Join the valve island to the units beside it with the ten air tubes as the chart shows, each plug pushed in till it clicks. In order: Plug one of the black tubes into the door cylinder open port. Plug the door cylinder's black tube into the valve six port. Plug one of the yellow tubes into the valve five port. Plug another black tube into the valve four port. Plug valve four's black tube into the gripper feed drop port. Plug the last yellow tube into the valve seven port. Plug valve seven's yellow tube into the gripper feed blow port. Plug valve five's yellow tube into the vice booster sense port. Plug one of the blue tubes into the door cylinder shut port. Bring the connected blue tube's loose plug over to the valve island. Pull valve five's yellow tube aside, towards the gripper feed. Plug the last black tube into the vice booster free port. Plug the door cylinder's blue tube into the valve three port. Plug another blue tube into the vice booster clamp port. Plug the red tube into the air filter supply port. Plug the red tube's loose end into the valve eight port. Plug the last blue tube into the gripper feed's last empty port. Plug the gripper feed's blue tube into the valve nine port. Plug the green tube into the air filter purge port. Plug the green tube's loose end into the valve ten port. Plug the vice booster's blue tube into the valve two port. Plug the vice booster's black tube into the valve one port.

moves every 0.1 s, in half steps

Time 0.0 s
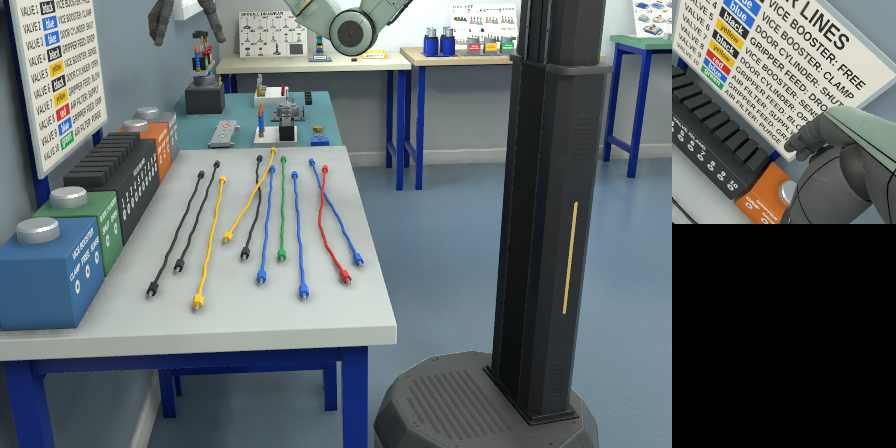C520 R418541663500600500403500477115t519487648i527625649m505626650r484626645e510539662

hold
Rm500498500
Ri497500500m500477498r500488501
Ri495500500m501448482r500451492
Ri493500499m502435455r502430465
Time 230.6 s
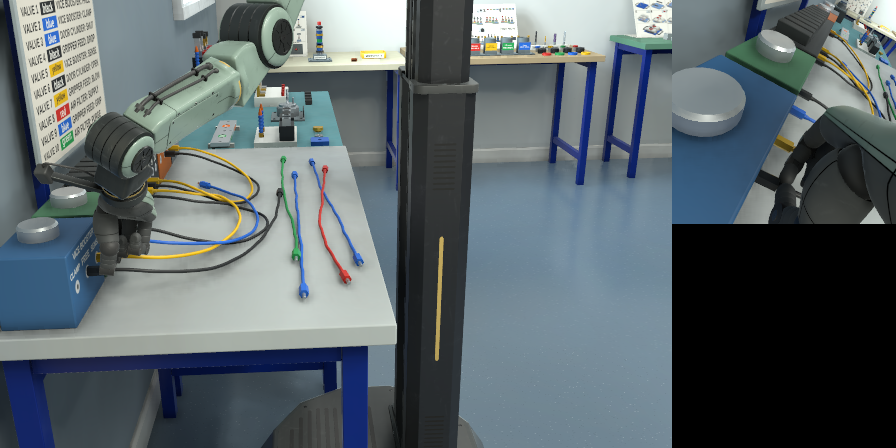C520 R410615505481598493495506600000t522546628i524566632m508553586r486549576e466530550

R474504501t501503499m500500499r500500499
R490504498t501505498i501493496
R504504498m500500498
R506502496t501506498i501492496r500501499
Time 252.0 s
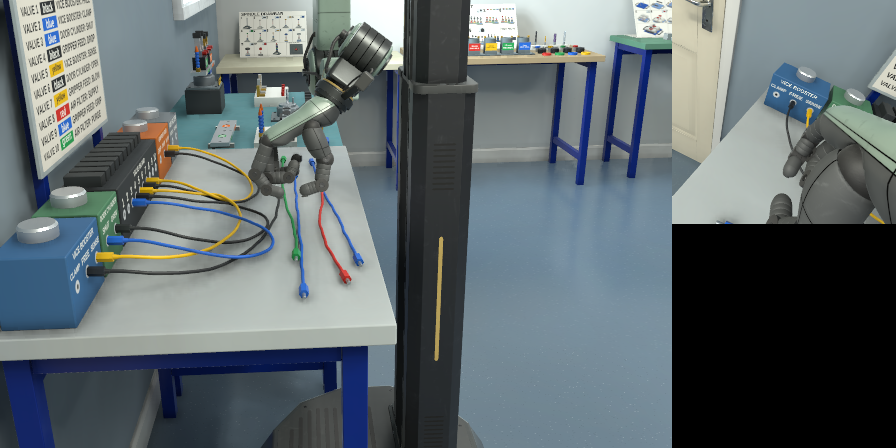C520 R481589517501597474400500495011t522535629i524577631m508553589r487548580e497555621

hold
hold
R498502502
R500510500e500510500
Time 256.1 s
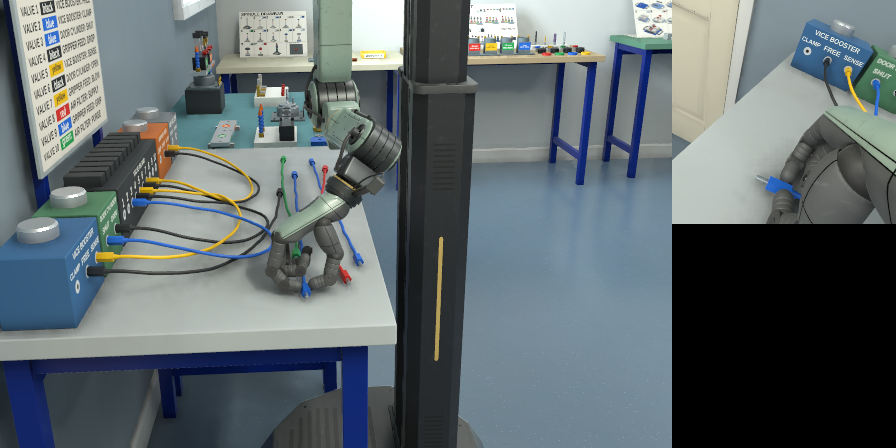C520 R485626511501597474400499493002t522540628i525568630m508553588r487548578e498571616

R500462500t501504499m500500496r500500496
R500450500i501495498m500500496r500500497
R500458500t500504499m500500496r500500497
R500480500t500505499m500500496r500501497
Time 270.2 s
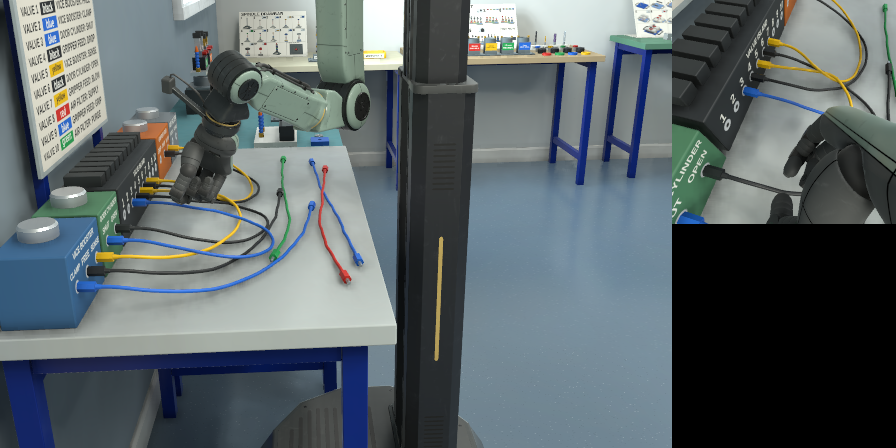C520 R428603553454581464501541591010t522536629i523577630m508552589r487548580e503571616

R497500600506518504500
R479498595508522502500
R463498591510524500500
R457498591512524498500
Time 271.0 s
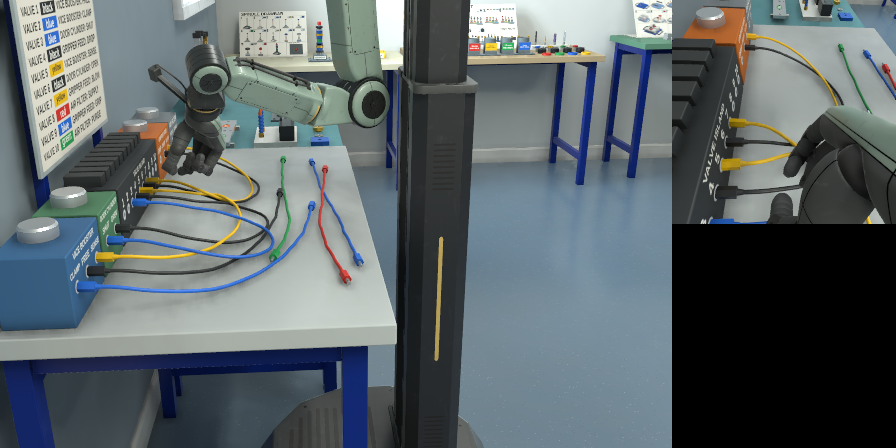C520 R418603600450586490531528591010t522536629i523578630m508552589r487548580e512570617

R501498602510518490500
R509498602510518490500
R519498599508520490500
R529498599506520488500
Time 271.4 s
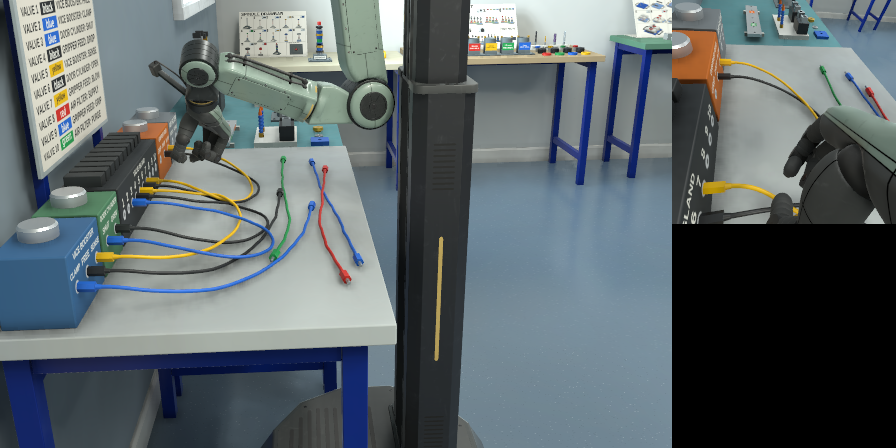C520 R420602622456590501545521587010t522536629i523578630m508552589r487548580e515570613

R535498597504520488500
R539498595504520488500
R541498595504520486500
R543498593502520486500
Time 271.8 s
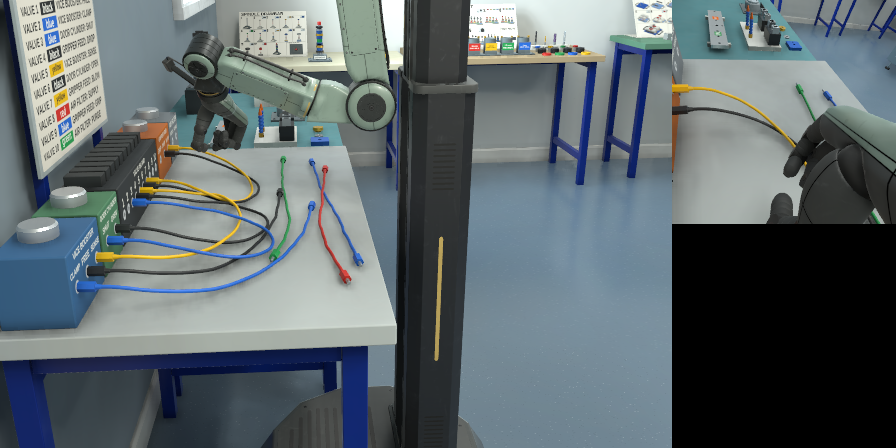C520 R429602644466594507558515580010t522536629i523578630m508552589r487548580e516569608

R545498591500520488500
R549496592498522488500
R553496590498522490500
R549498590500520492500
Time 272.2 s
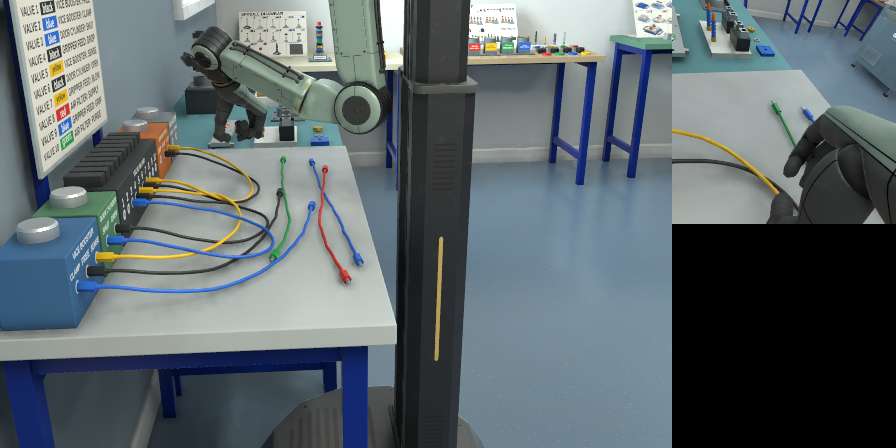C520 R439602661474596509569512571010t522536629i523578630m508552589r487548580e512570604

R535500587502518494500
R521500583502514496500
R512498570502508498500
R506498554504504498500
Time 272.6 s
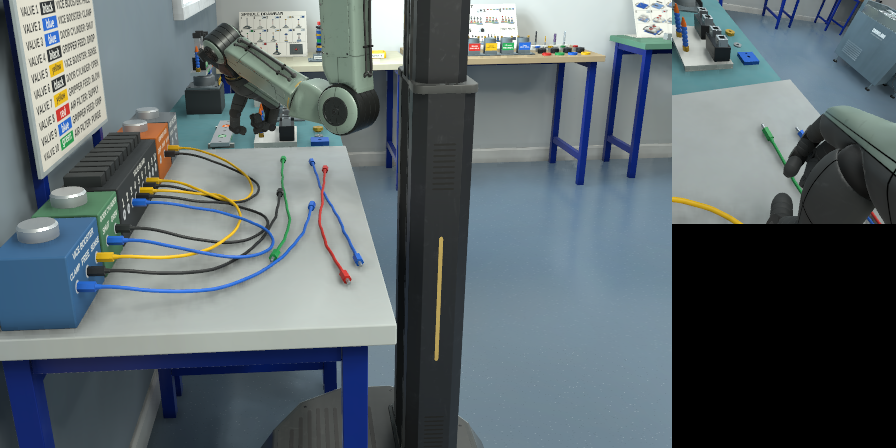C520 R447601681478597511577511562010t522536629i523578630m508552589r487548580e505571605

R503498528
R500500508
hold
hold
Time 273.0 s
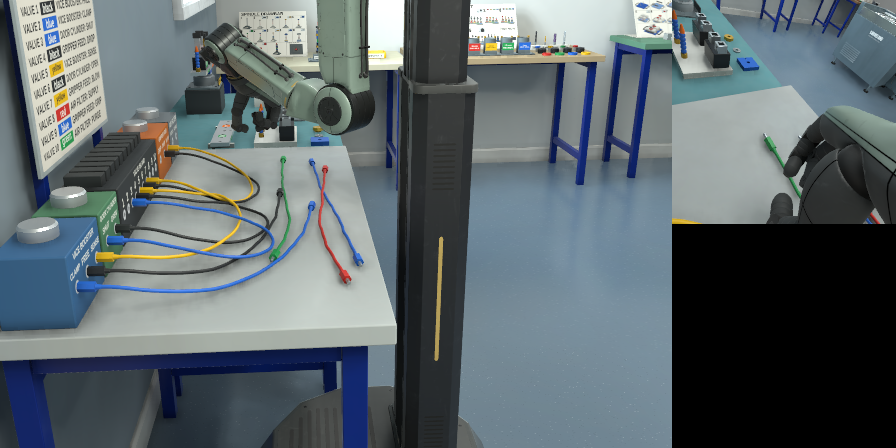C520 R447601685478597512578509562010t522536629i523578630m508552589r487548580e503571606

hold
hold
hold
R498500500
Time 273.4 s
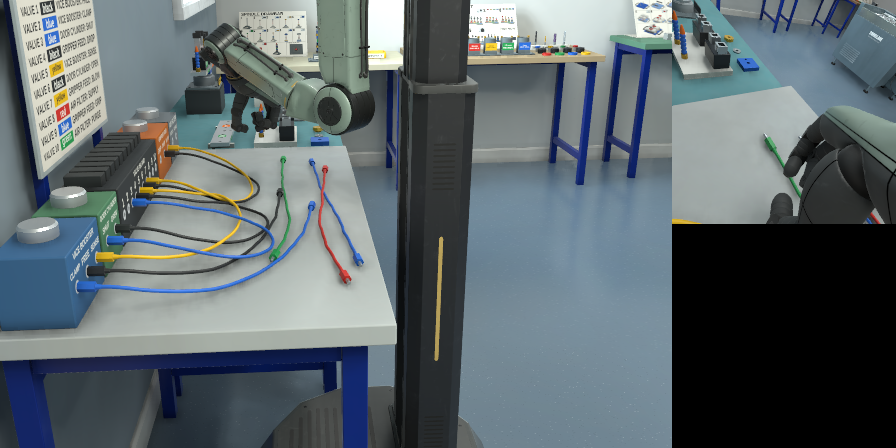C520 R447601685479597513578509562010t522536629i523578630m508552589r487548580e503571606

hold
hold
hold
B499500504
B496500513
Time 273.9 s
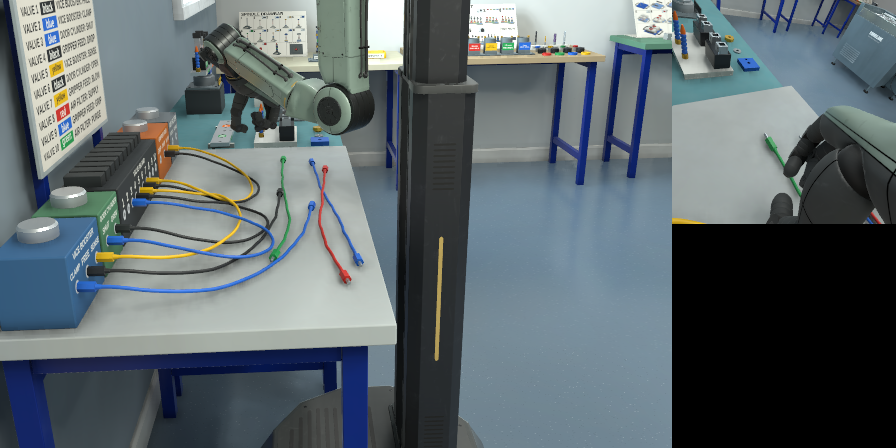C520 R446601685479597513578509562010t522536629i523578630m508552589r487548580e503571606

B493500525
B490500536
R500498498 B487499546
B485499554
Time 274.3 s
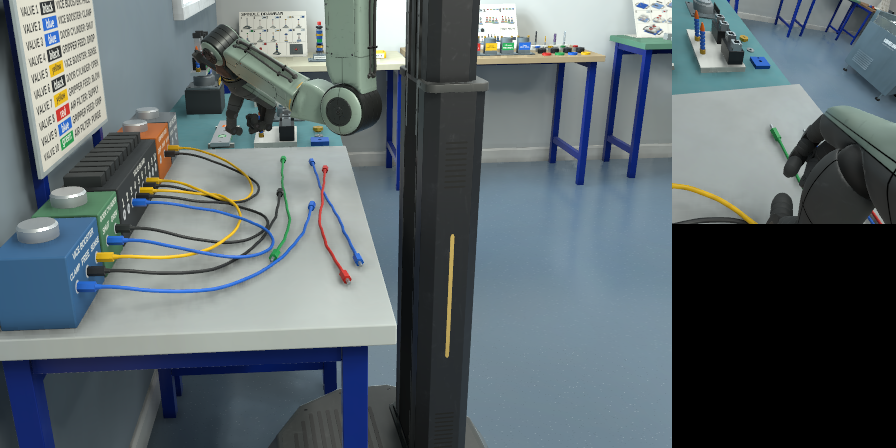C520 R443601677477597510571509570010t522536629i523578630m508552589r487548580e508571605

B483499557
B483499558
B483499558
B484499554
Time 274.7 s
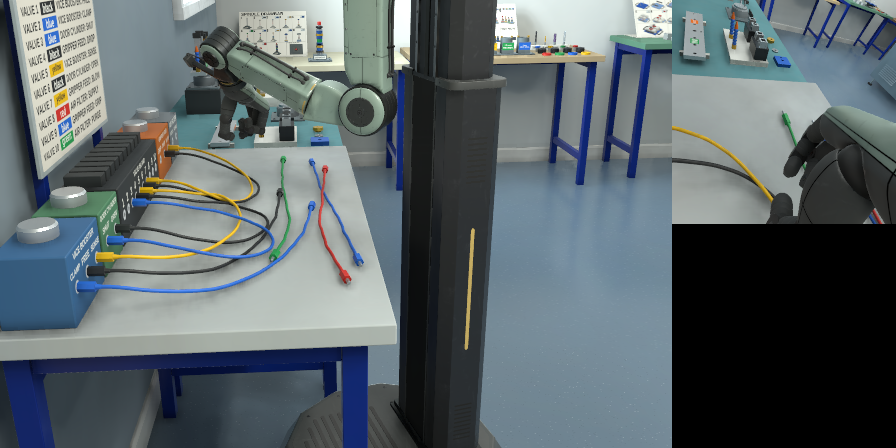C520 R440601663476597506557509581010t522536629i523578630m508552589r487548580e516571604

B486499548
B489499539
B492500529
B495500516
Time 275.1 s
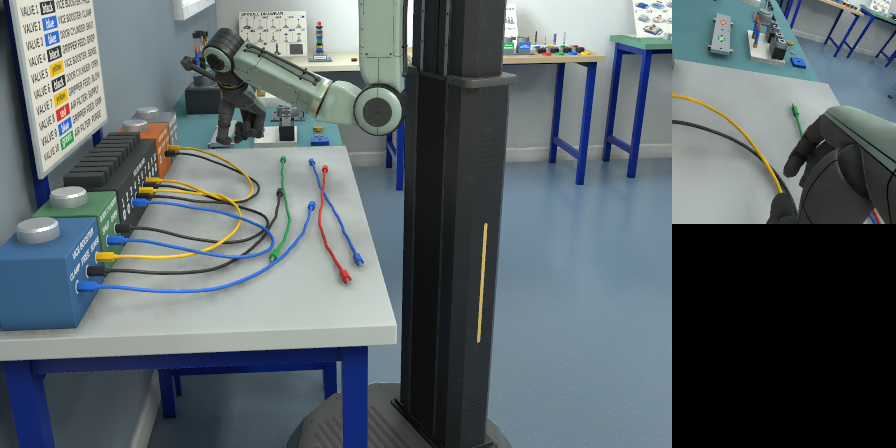C520 R439601654475597503547509588010t522536629i523578630m508552589r487548580e522571604

R499500502
hold
hold
hold
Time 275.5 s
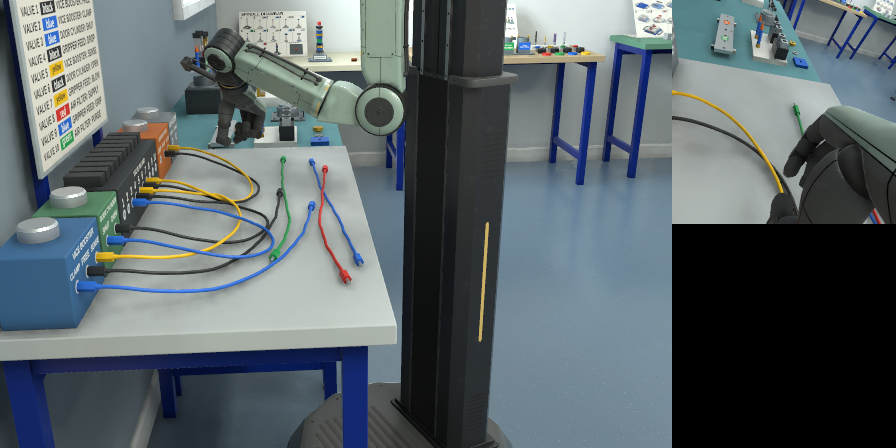C520 R439601653475597503546509588010t522536629i523578630m508552589r487548580e523571604

hold
B502500500
B511500500
B522500500
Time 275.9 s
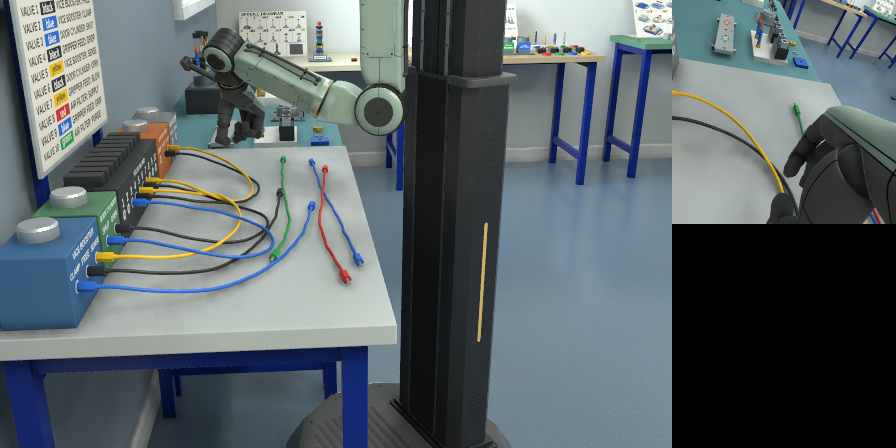C520 R439601653475597503546509588010t522536629i523578630m508552589r487548580e521571603

B527500501
B521500501
hold
hold
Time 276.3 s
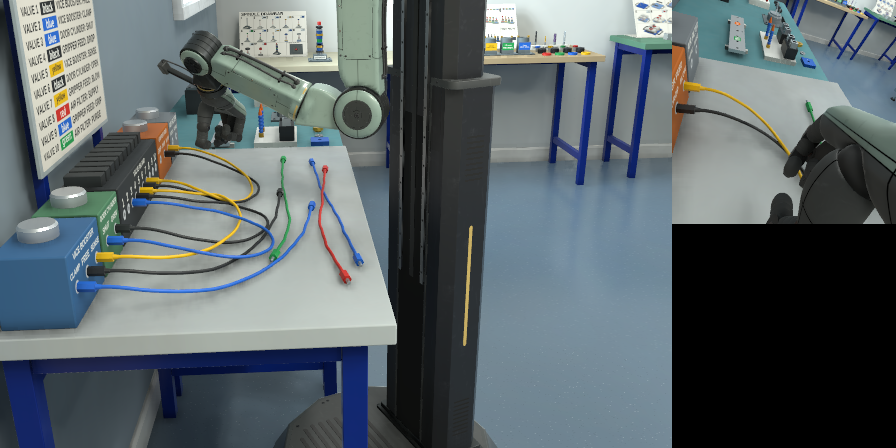C520 R428602648476597503546509588010t522536629i523578630m508552589r487548580e513571600

hold
hold
hold
hold
